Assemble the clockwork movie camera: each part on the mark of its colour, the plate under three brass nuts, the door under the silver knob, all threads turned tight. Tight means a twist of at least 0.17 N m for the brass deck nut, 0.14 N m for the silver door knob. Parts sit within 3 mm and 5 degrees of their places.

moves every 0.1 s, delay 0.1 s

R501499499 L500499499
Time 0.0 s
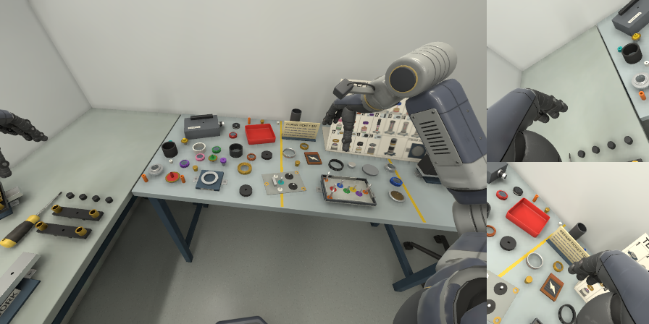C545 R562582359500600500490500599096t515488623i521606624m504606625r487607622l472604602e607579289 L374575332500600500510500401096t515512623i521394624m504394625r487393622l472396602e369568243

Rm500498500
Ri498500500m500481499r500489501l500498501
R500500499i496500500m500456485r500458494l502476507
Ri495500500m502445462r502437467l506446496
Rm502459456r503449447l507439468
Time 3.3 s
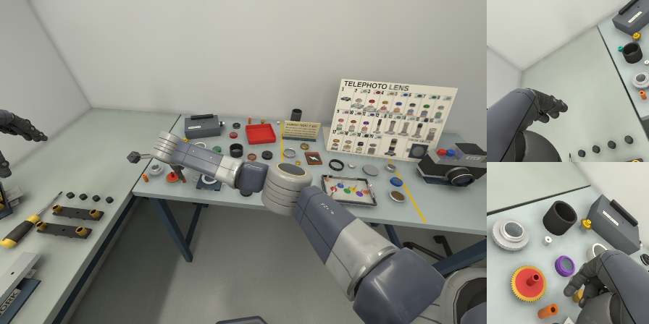C545 R442634370500600500481500598021t515522624i515572625m506543574r490540566l479539559e521583313 L374575332500600500510500401096t515512623i521394624m504394625r487393622l472396602e370568243

R501500500
R502499499500500500500
hold
hold
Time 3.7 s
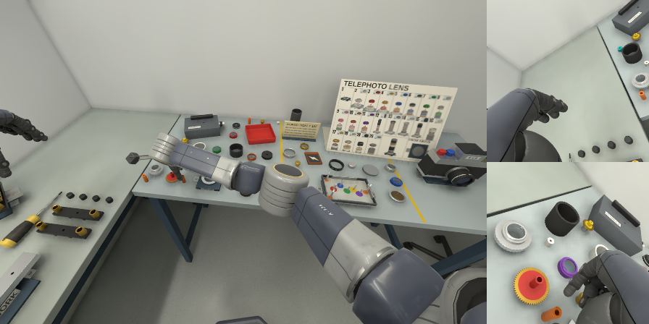C545 R441634370500600500481500598021t515522624i515572625m506543574r490540566l479539559e519583312 L374575332500600500510500401096t515512623i521394624m504394625r487393622l472396602e370568243

R502506500t500505500i500496500
R503518501
R503519500i500496500
Rt500503500i500496500
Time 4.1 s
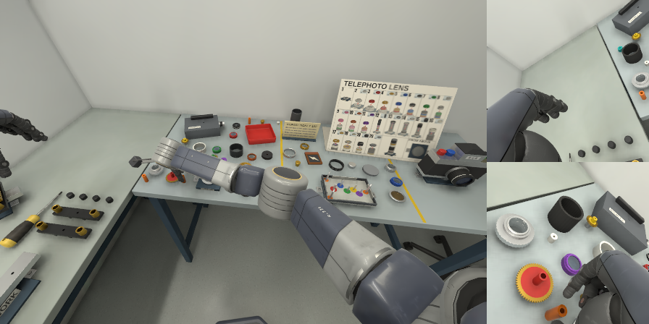C545 R441640371500600500481500598015t515526624i515568625m506543574r490540566l479539559e519586311 L374575332500600500510500401096t515512623i521394624m504394625r487393622l472396602e370568243

Rt500503500i500496500
R502499498t500503500i500496500
Rt500503500i500496500
Rt500503500i500496500
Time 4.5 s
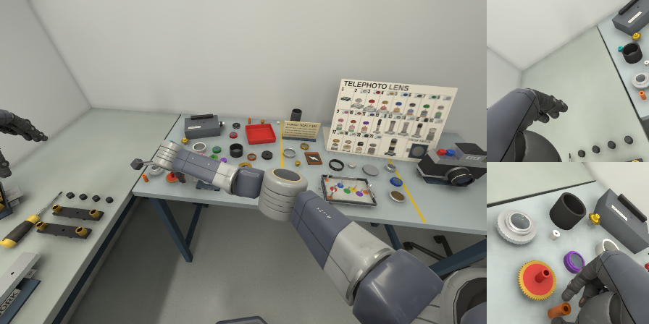C545 R441640371500600500481500598010t515529624i516565625m506543574r490540566l479539559e519586311 L374575332500600500510500401096t515512623i521394624m504394625r487393622l472396602e370568243

Rt500503500i500496500
Rt499503500i500496500
Rt499503500i500495500
R501499499t499503500i500495500
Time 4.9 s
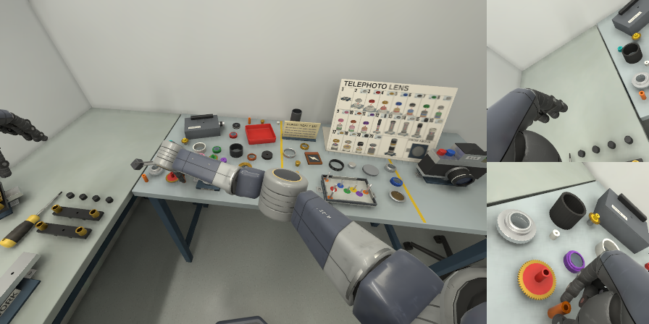C545 R441640371500600500481500598004t515532624i516559626m506543574r490540566l479539559e519586311 L374575332500600500510500401096t515512623i521394624m504394625r487393622l472396602e370568243

Rt500499500i500498500
Rt501504499i501496499m500500499
Rt501509497i501492497m500500497r500500497l500500498
Rt502512496i502490496l501500497
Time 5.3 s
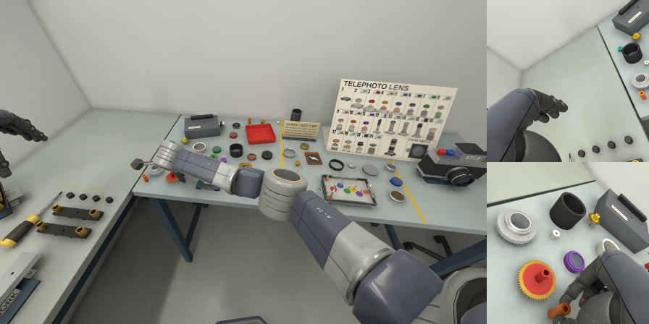C545 R441640371500600500481500598003t515533624i516557626m506544573r490540565l479539559e519586311 L374575332500600500510500401096t515512623i521394624m504394625r487393622l472396602e370568243

Rm500500497r500500497
R502499498t501512497i502490496m500500497r500500497l501501497
R503498498t501511497m500500497r500500497
Rm500500497r500500497l500500498
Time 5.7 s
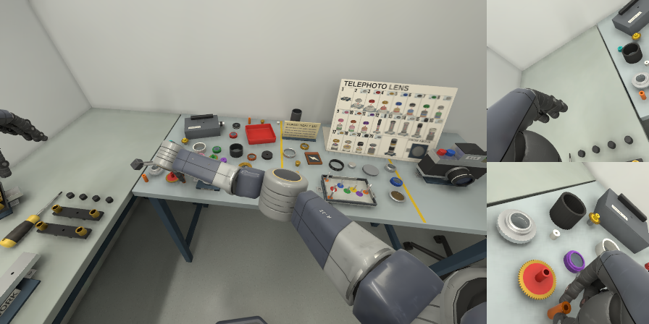C545 R442640370500600500481500598002t515534624i516557625m506544569r490540561l479540555e520586311 L374575332500600500510500401096t515512623i521394624m504394625r487393622l472396602e370568243

R501499499m500500497r500500497l500500498
hold
R501498499m500500497r500501498l500501498
R501492499e500494502
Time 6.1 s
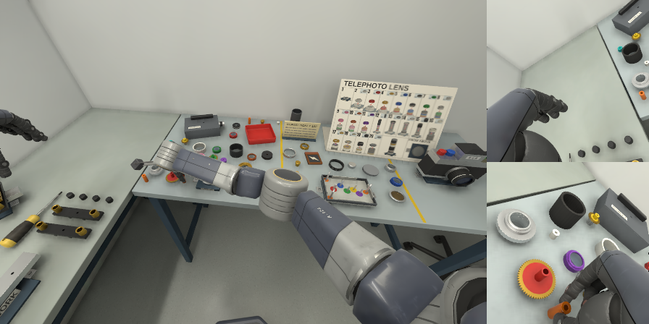C545 R442640370500600500481500598002t515534624i516557625m506544567r490540559l479540553e519586311 L374575332500600500510500401096t515512623i521394624m504394625r487393622l472396602e370568243

R503485499m500500497r500501498l500501498e502491504
R507476498
R514469497
R530466494t502511497m500501499r499502499l500501499
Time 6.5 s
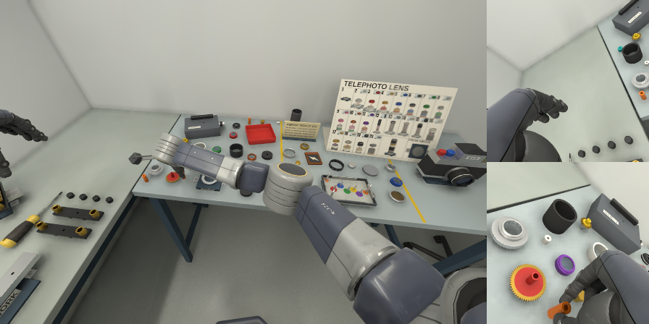C545 R445631370500600500481500598002t515534624i516557625m506544564r491541557l478541551e524583314 L374575332500600500510500401096t515512623i521394624m504394625r487393622l472396602e370568243

R545467492500501500500
R554475491e551502510
R558482490499501500500e553505505
R560488490e553507500
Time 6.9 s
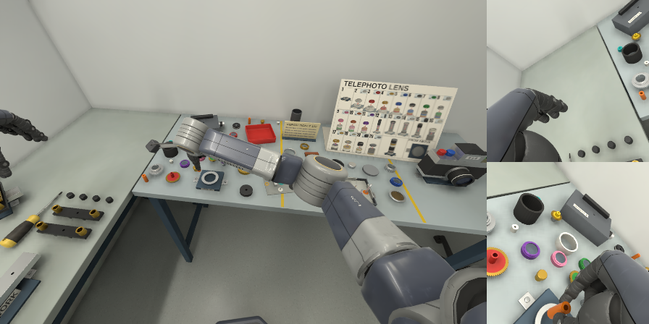C545 R466619366499600501483499598002t515534624i516557625m506545563r490542556l478542550e546584318 L374575332500600500510500401096t515512623i521394624m504394625r487393622l472396602e370568243

R560492490499501500500e552508495
R560495490e551509490
R560497489499501499500e549511485
R561498489e548512480
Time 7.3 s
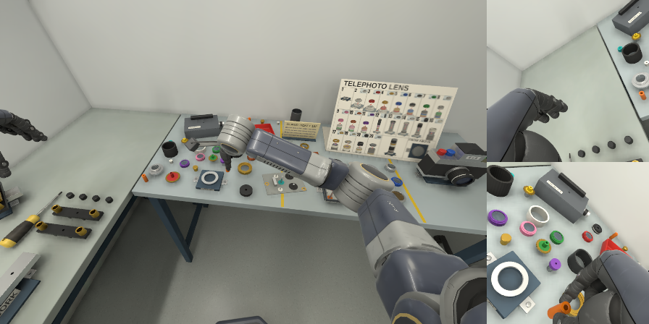C545 R489617363499600500484500599002t515534624i516557625m506545563r490542556l478542550e564587315 L374575332500600500510500401096t515512623i521394624m504394625r487393622l472396602e370568243

R560499490500501500500e547511476
R560501490500502500500e546510472
R560502490e542509468
R560502490e540510463
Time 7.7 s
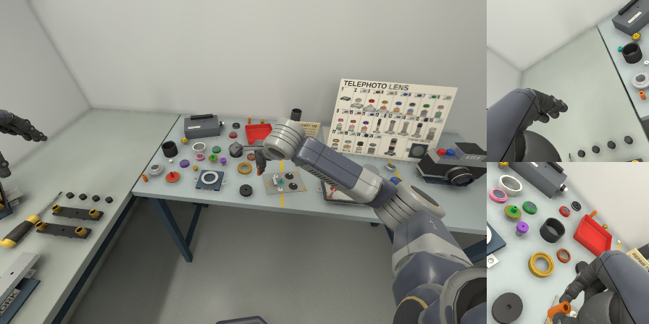C545 R518617358500600501486499599002t515534624i516557625m506545563r490542556l478542550e590593300 L374575332500600500510500401096t515512623i521394624m504394625r487393622l472396602e369568243

R560503490499501500500e536510460
R560504490e531509458
R559504490500501499500e528508456
R559505490500502499500e523507455
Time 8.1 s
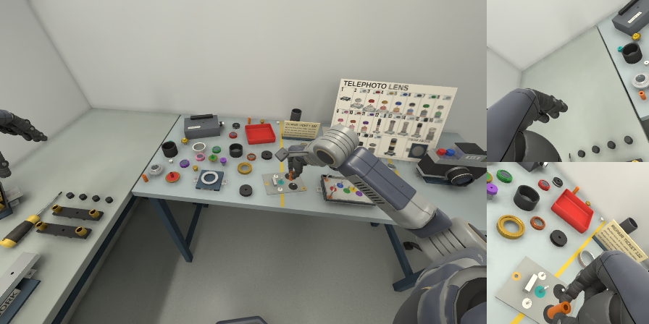C545 R544618353500600500487500599002t515534624i516557625m506545563r490542556l478542550e604598281 L374575332500600500510500401096t515512623i521394624m504394625r487393622l472396602e369568243

R558505490e518507455
R554506491e513506460
R547506492500501500500e509504467
R537504494e506502475
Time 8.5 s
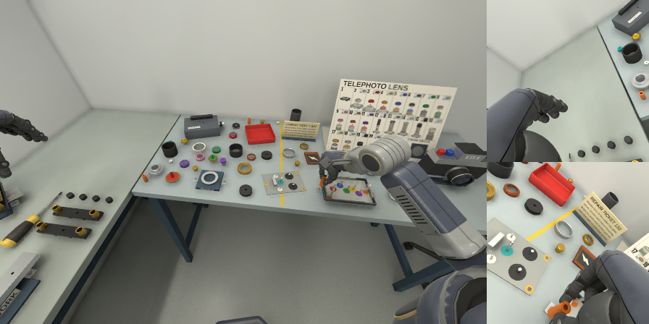C545 R567621350500600500489500599002t515534624i516557625m506545563r490542556l478542550e610600263 L374575333500600500510500401096t515512623i521394624m504394625r487393622l472396602e369568244

R526503495
R513501497
hold
hold
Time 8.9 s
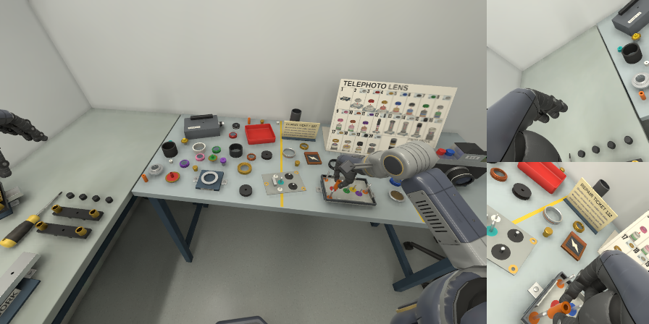C545 R574622349500600500489500599002t515534624i516557625m506545563r490542556l478542550e611601258 L374575333500600500510500401096t515512623i521394624m504394625r487393622l472396602e369568244

hold
hold
R500500499
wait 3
R500501500
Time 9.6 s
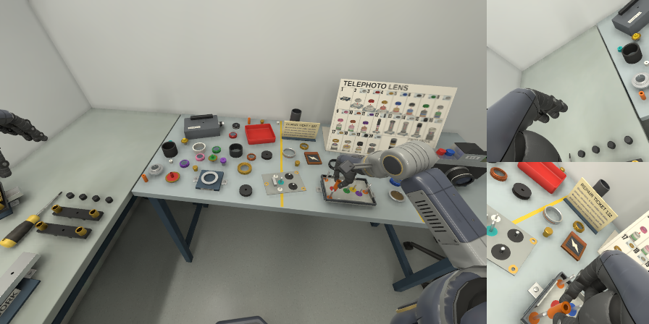C545 R574622349500600500489500599002t515534624i516557625m506545563r490542556l478542550e611601258 L374575333500600500510500401096t515512623i521394624m504394625r487393622l472396602e369568244

R499503500
R499504500
R500505500
R500505500
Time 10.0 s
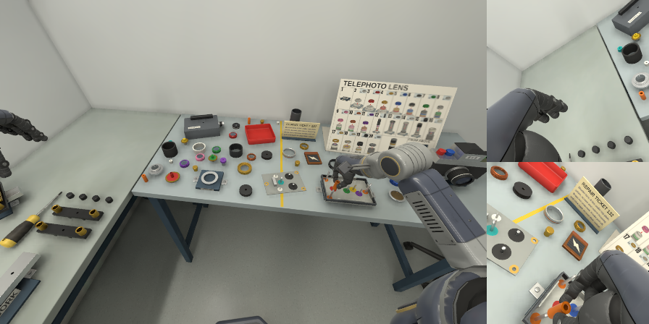C545 R574624349500600500489500599002t515534624i516557625m506545563r490542556l478542550e610602258 L374575333500600500510500401096t515512623i521394624m504394625r487393622l472396602e369568244

R500505499
R500505499
R501505499
R501505498
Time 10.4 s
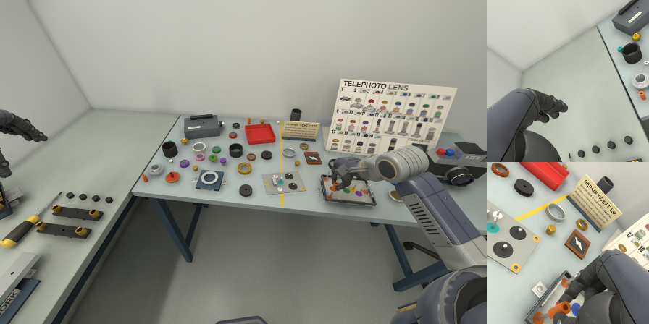C545 R574626349500600500489500599002t515534624i516557625m506545563r490542556l478542550e609603258 L374575333500600500510500401096t515512623i521394624m504394625r487393622l472396602e369568244

R500505498
R500505499
R500505499
R500505499
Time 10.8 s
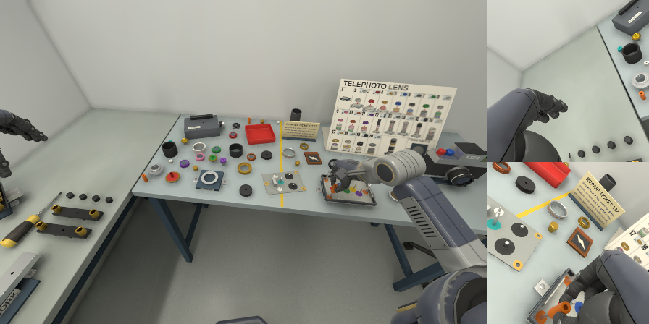C545 R574629349500600500489500599002t515534624i516558625m506545563r490542556l478542550e608605257 L374575333500600500510500401096t515512623i521394624m504394625r487393622l472396602e369568244

R500506499
R500506499
R500505499
R500505499t503511497i501490497r500501500
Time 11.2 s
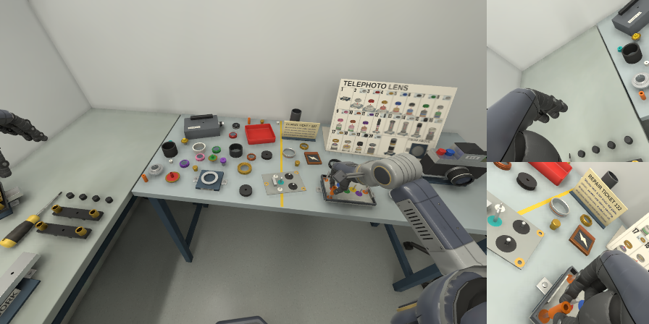C545 R574631349500600500489500599002t515534624i516558625m506545563r490542556l478542550e608606256 L374575333500600500510500401096t515512623i521394624m504394625r487393622l472396602e369568244

R500505499
R500505499
R500505499
R500505499
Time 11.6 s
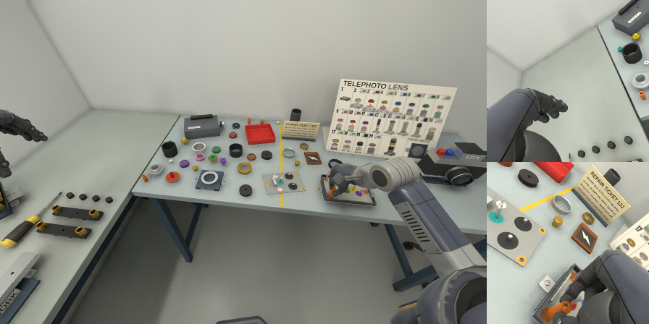C545 R574634349500600500489500599002t516535624i516558625m506545563r490543556l478542550e607607255 L374575333500600500510500401096t515512623i521394624m504394625r487393622l472396602e369568244

R500505499
R500506499e500500499
R500506499
R500504499
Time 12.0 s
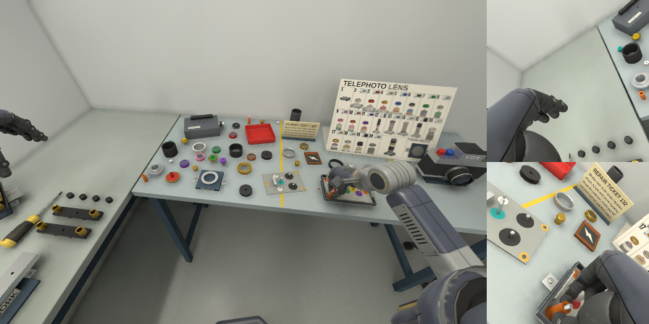C545 R574636349500600500489500599002t516534624i516558625m506545563r490543556l478542550e606608254 L374575333500600500510500401096t515512623i521394624m504394625r487393622l472396602e369568244

hold
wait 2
Lm500501500
Li498500500m500515500r500508501l500501501
Rt501511496i502489496 Li496500500m500547485r500538496l502520507
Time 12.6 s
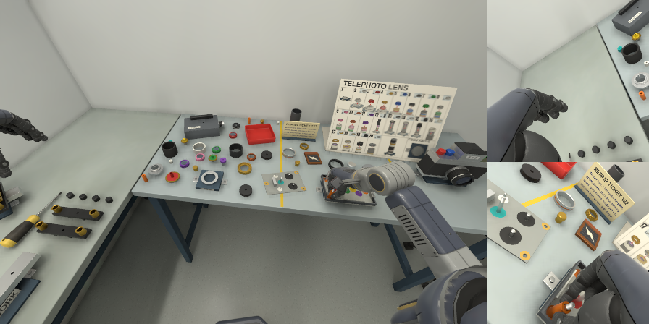C545 R574637349500600500489500599002t516535624i516558625m506545563r490543556l478542550e606608254 L374575333500600500510500401096t515512623i521394624m504398625r487395622l472396602e369568244

Li495500500m501555465r502563471l505552498
Lm502542453r502554450l507562471
Li498500500m502518464r502527451l505541452
Lr501505473l502514462
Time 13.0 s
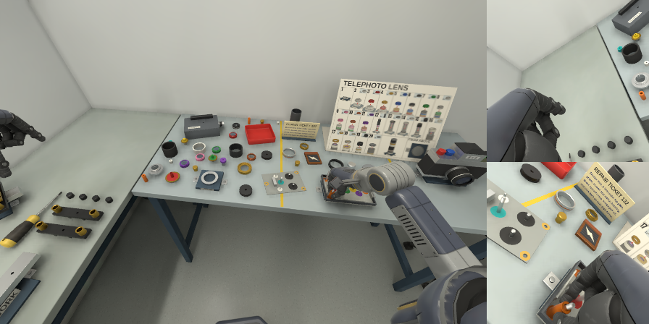C545 R574637349500600500489500599002t516534624i516558625m506545563r490543556l478542550e606608254 L374575333500600500510500401072t515512623i516396624m506455580r489460576l479461578e369568244

Ll500500482
Lr500499497
Rt501505499i501495499 L505504502t500492501i500508501
Rt501500500i500499500 L512512508t500488501i500511501l501500499
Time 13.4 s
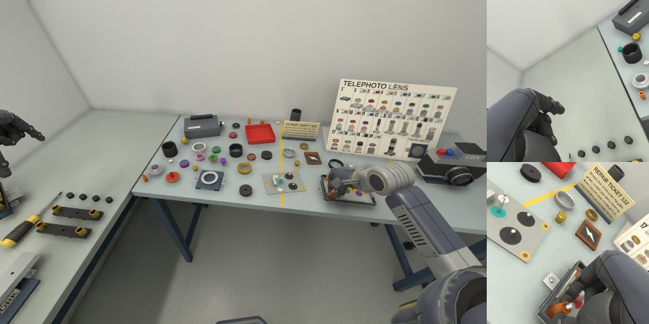C545 R574637349500600500489500599002t515534624i516558625m506545563r490543556l478542550e606608254 L375576333500600500510500401069t515511623i516397624m506457575r490460566l478461560e369569244

R500499499t500498500i500501500 L522523516t500487501i500513501
Rt500497500i500502500 L531532523t500487500i500513500
R500495499t500496500i500504500 L536538526t500487500i500514500e506516519
R501487499t500493500i499509499m500500502r500499502l500499501 L538539527t500487500i500513500
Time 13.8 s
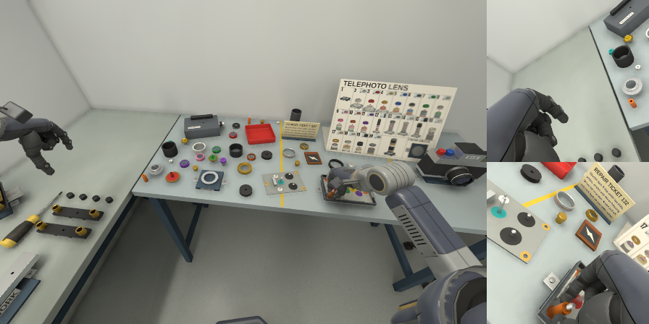C545 R574636349500600500489500599007t515531624i516561626m506545563r490543556l478542550e606608254 L387589343500600499510499401043t515493624i516415625m506457575r490459566l479461560e371575250

R503480499t500495500m500500504r500500504l501498505 L538539527t500488500i500513500
R507474501i499505500m500499504r500499504l500499504 L537539527t500489500i500506500
R511466502500497500500t500499500m500499507r500497504l501498506 L537539527t500492500i500505500e513515526
R514458503500492500500m500499506r500497504 L537539528t500499500i500504500e514513526
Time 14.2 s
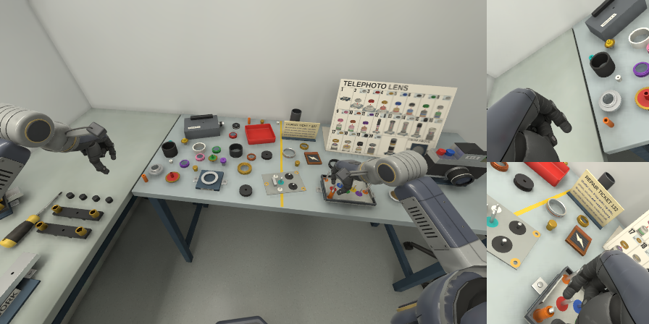C545 R576625350500600500487500599015t515526624i515569625m506544568r490542561l478540555e610602257 L404607355500600499510499401024t515480624i516426625m506457575r490459566l479461560e376582261

R516453503500490500500m500501504r500499504l501499504 L537538527t501488497i501517496m500500497r500500498l500499498
R517452503500490500500m500500502r500501503e514468512 L537538527t500497499i500503499m500500499r501500500l500500499
R514458502500492501500m500500502r500500502e511472511 L535537526t501485497i501512497m500500498r500500498l500499498
R510469501r500500502e506481509 L532534523t499505501i499492502m500500502r500500501l500500501
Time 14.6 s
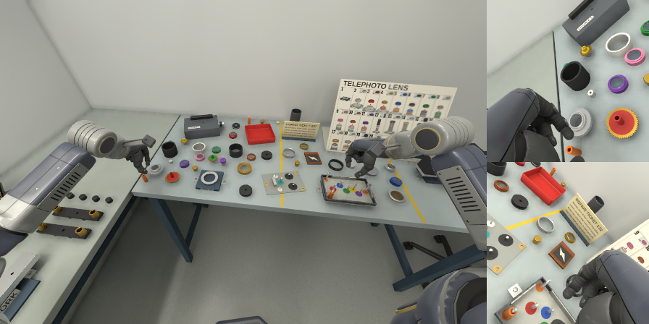C545 R583607351500600500475500597015t515526624i515569626m506544572r490541564l479539559e615592261 L418622366500600499510499401012t516473623i516435624m506457573r490460565l479461559e382587271

R506481501500499500500m500500502e503488506 L526528519
L520521514
L512513508
R499500498 L504505503
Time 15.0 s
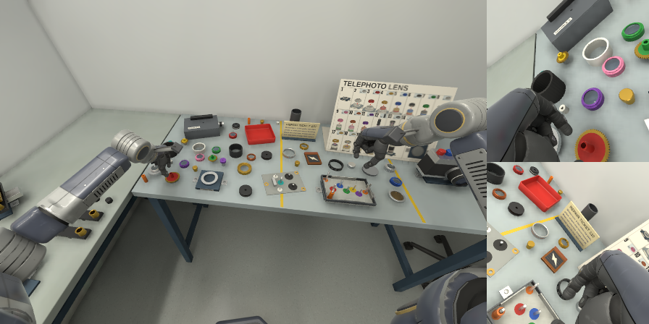C545 R585601351500600500473500596015t515526624i515568626m506543574r490540566l479539559e617586263 L429634374500600499510499401020t515478624i515429625m506457575r490460566l478461560e391592280

hold
hold
hold
hold
hold
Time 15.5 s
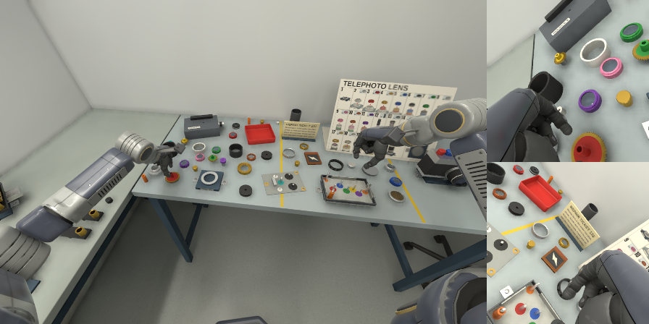C545 R585601351500600500473500596015t515526624i515568626m506543574r490540566l479539559e617586263 L429635374500600500510500401020t515478624i515429625m506457575r490460566l478461560e392592280

R500499499 L499499498
hold
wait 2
L500511500t501496500i500504500
L499522501
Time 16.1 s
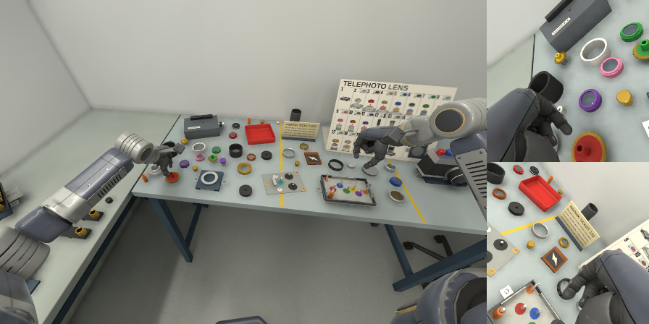C545 R585600351500600500473500596015t515526624i515568626m506543574r490540566l479539559e617586263 L429635374500600500510500401020t515478624i515429625m506457575r490460566l478461560e392593280

L499517501i500504500
Lt500497500i500504500
Lt500497500i500504500
Li500504500
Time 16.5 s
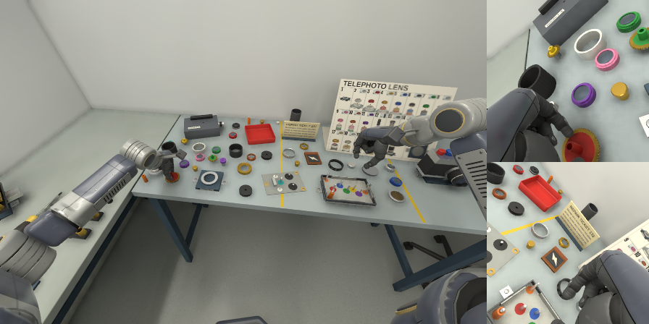C545 R585600351500600500473500596015t515526624i515568626m506543574r490540566l479539559e617586263 L429641375500600500510500401013t515473624i515434625m506457575r490460566l478461560e393595280

Lt500497500i500504500
Lt500497500i500504500
Li500505500
Lt499497500i500505500
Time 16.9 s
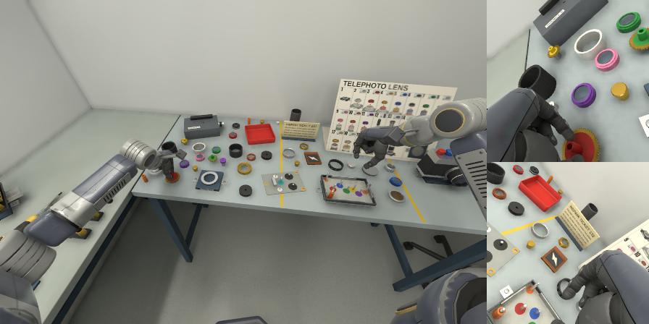C545 R585600351500600500473500596015t515526624i515568626m506543574r490540566l479539559e617586263 L429641375500600500510500401007t515470624i516439625m506457575r490460566l478461560e393595280

Lt500497500i501505500
Lt500497500i501505500
Lt500497500
Lt500499500i500503499
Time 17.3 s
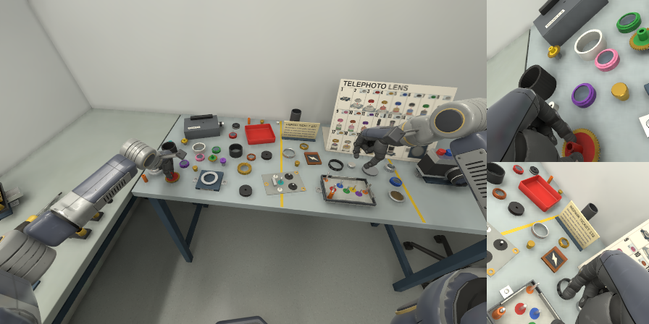C545 R585600351500600500473500596015t515526624i515568626m506543574r490540566l479539559e617586263 L429641375500600500510500401003t515468624i516443626m506457575r490460566l478461560e393595280

Lt501494498i501507497m500500498r500500498l501500499
Lt501490497i501510496m500500497r500500497l501500497
L499499499t501489497i502510496m500500497
L499494499t501489497i502510497m500500497r500500497l501500497
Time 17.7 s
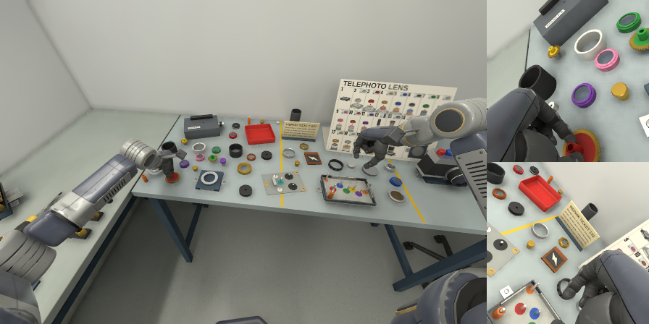C545 R585600351500600500473500596015t515526624i515568626m506543574r490540566l479539559e617586263 L429641375500600500510500401002t515467624i516445625m506457572r490460564l479461558e393595280

L500486499m500500497r500500497l501500497
L500477499m500500497e496488505
L500473499i501511496m500500497r500500497l500500498e495485505
L499481499
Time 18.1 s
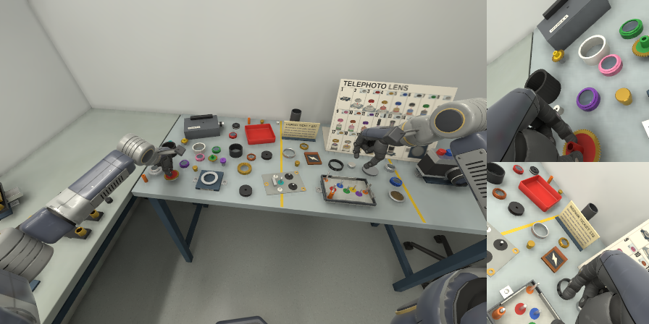C545 R585600351500600500473500596015t515526624i515568626m506543574r490540566l479539559e617586263 L429633375500600500510500401001t515467624i517445626m506457569r490460561l479461555e391590281

L500492499m500500497r500499497l500500498
hold
Lm500500497r500499498l500499498
hold
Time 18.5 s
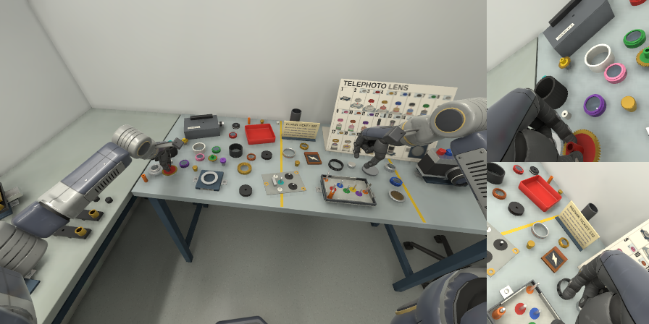C545 R585600351500600500473500596015t515526624i515568626m506543574r490540566l479539559e617586263 L429630375500600500510500401001t515467624i516445626m507457566r490459558l479461553e391590281

R500495498e500496501 L499496498e501496500
R500488498e500489501 L499489498m500499498r499499499l500499499e501489500
R499481499e500482501 L499481499e501482501
R499476499e500477503 L500475499e501478502
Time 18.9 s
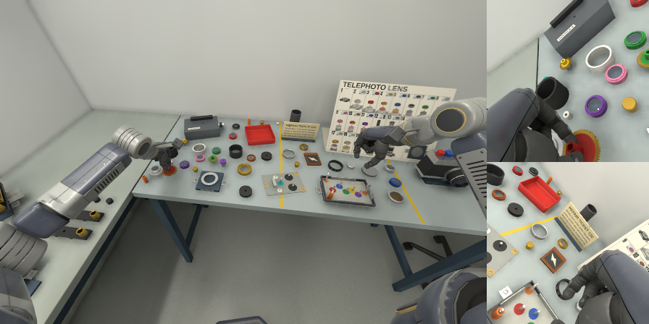C545 R585600351500600500473500596015t515526624i515568626m506543574r490540566l479539559e617585263 L429630375500600500510500401001t515467624i516445626m507456563r490458556l478459551e391588281

R499473499e500476503 L500473499e500476502
R500475499e500477502 L500475499e500477502
R500479499e500479501 L500478499e501479501
R500479499e500480501 L500479499e501480501
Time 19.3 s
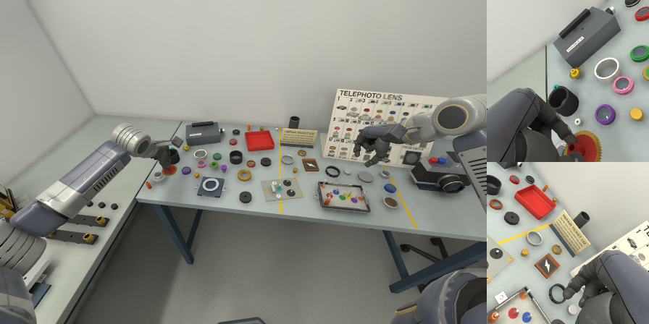C545 R585599351500600500473500596015t515526624i515568626m506543574r490540566l479539559e617585263 L429629375500600500510500401002t515467624i516445625m507455563r490458556l478459551e391589281

R500479498e500480502 L500479499e501480501
R499480498e500481501 L499480498e501481501
R499480499e500481501 L499480498e501481501
R500482499e499481501 L499482499e501481501
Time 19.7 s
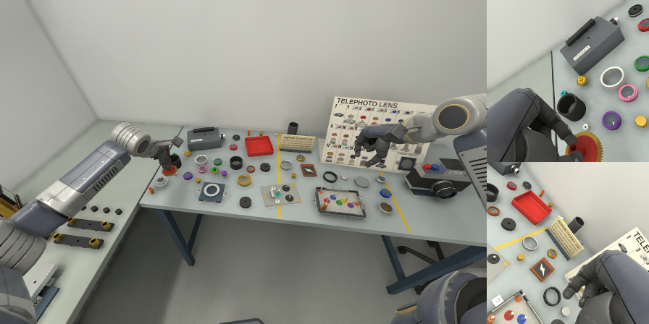C545 R585598351500600500473500596015t515526624i515568626m506543574r490540566l479539559e617584263 L429629375500600500510500401002t515467624i516445625m507455563r490458556l478459551e391588281

R500487499e499484499 L500487499e501483500
L500494499
hold
R499499499
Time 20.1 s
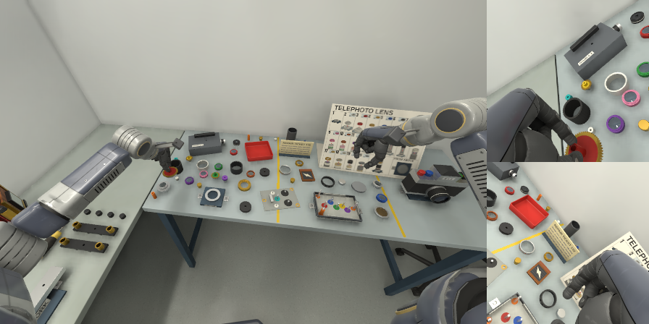C545 R585601351500600500473500596015t515526624i515568626m506543574r490540566l479539559e617586263 L429631375500600500510500401002t515467624i516445625m507455563r490458556l478459551e391590281

hold
hold
hold
B505498497
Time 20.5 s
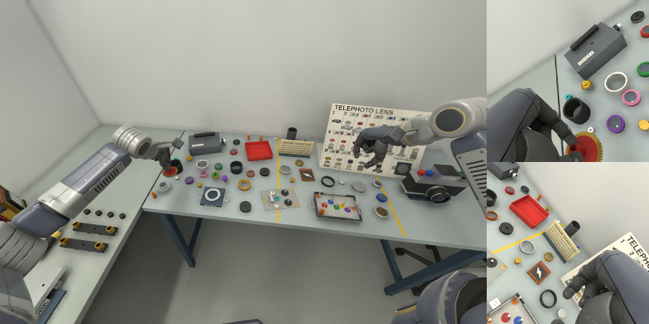C545 R585600351500600500473500596015t515526624i515568626m506543574r490540566l479539559e617586263 L429630375500600500510500401002t515467624i516445625m507455563r490458556l478459551e391590281

B513493493
B522488488
B530484483
B538481479
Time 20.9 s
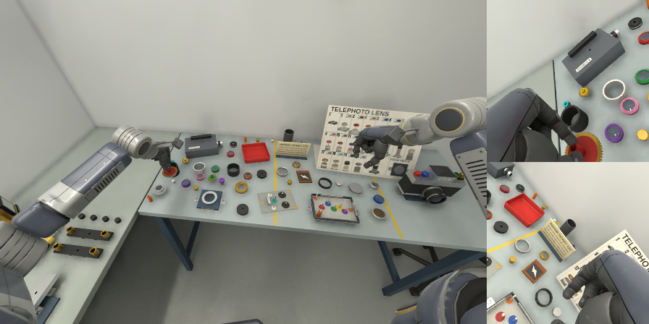C544 R585600352500600500473500596015t515526624i515568626m506543574r490540566l479539559e619586266 L429630376500600500511500401002t515467624i516445625m507455563r490458556l478459551e393590286

B544478476
B547475474
B549474472
B550473471
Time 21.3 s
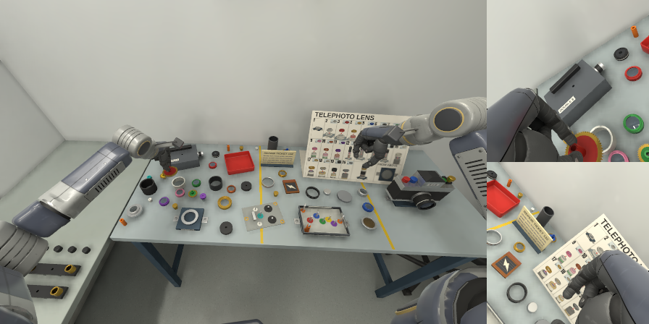C545 R585600352500600500473500596015t515526624i515568626m506543574r490540566l479539559e619586264 L429631375500600500510500401002t515467624i516445625m507455563r490458556l478459551e393589285

B550474472
B548475474
B543477476
B537480478
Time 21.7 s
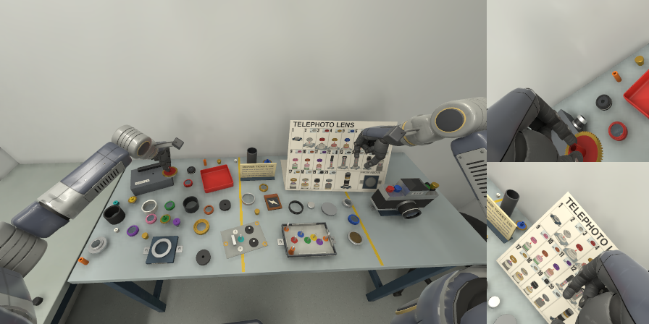C545 R585600351500600500473500596015t515526624i515568626m506543574r490540566l479539559e618586263 L429630375500600500510500401002t515467624i516445625m507455563r490458556l478459551e392589284

B531484482
B524488487
B515493492
hold
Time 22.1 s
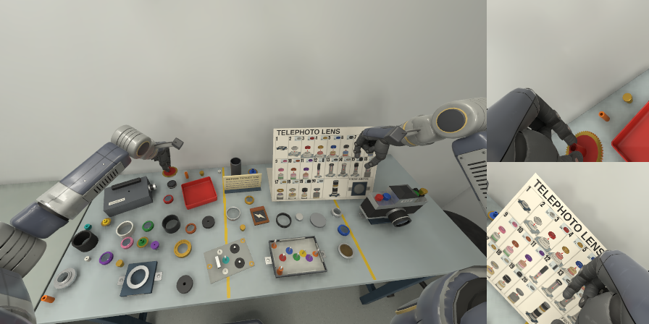C545 R585600351499600500473500596015t515526624i515568626m506543574r490540566l479539559e616586261 L429630374500600500511500401002t515467624i516445625m507455563r490458556l478459551e390589280

hold
hold
hold
hold
